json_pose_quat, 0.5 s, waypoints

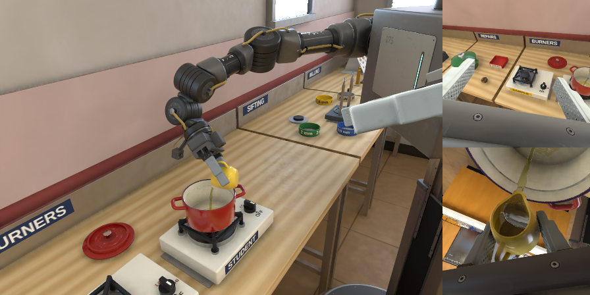R 547 100 1067, -49 55 -67, -25 -83 -50, 55. L 413 447 1357, 93 -20 -31, -30 -89 -34, 110. Camera 536 711 1464, 3 -89 -45, -100 -1 -6
{"right": {"position": [0.547, 0.100, 1.067], "rotation": [0.287, -0.913, 0.047, 0.285], "gripper": 0.055}, "left": {"position": [0.413, 0.447, 1.357], "rotation": [0.047, -0.776, 0.230, -0.585], "gripper": 0.110}}

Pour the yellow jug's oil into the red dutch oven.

{"right": {"position": [0.560, 0.100, 1.081], "rotation": [0.330, -0.856, 0.120, 0.380], "gripper": 0.046}}
